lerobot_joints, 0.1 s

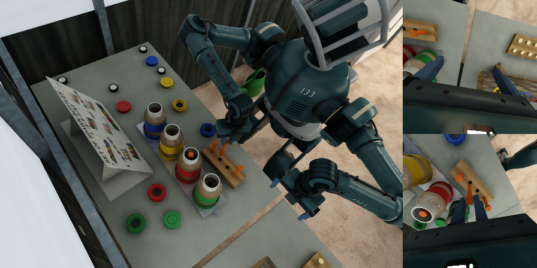R joints 112 17 -100 107 109 -81 21, 366 -3 187, 0 0 -100, -91 41 0, 19. L joints 108 66 -86 119 106 -104 55, 369 278 242, 0 0 -100, 0 100 0, 110. Torso joints 353. Base. Camera 798 262 996, -39 -36 -85, -80 59 12
{"right_j1.pos": 112.0, "right_j2.pos": 16.6, "right_j3.pos": -100.4, "right_j4.pos": 107.0, "right_j5.pos": 109.5, "right_j6.pos": -80.6, "right_j7.pos": 21.3, "right_grip.pos": 17, "left_j1.pos": 107.6, "left_j2.pos": 66.1, "left_j3.pos": -86.0, "left_j4.pos": 118.8, "left_j5.pos": 106.3, "left_j6.pos": -103.9, "left_j7.pos": 55.1, "left_grip.pos": 100, "t1.pos": 352.8, "forward.pos": 0.0, "left.pos": 0.0, "turn_left.pos": 0.0}

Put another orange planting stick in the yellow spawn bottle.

{"right_j1.pos": 116.7, "right_j2.pos": 18.3, "right_j3.pos": -97.7, "right_j4.pos": 103.6, "right_j5.pos": 115.2, "right_j6.pos": -85.5, "right_j7.pos": 16.9, "right_grip.pos": 15, "left_j1.pos": 107.7, "left_j2.pos": 66.0, "left_j3.pos": -86.0, "left_j4.pos": 118.7, "left_j5.pos": 106.4, "left_j6.pos": -104.1, "left_j7.pos": 55.1, "left_grip.pos": 100, "t1.pos": 351.9, "forward.pos": 0.0, "left.pos": 0.0, "turn_left.pos": 0.0}
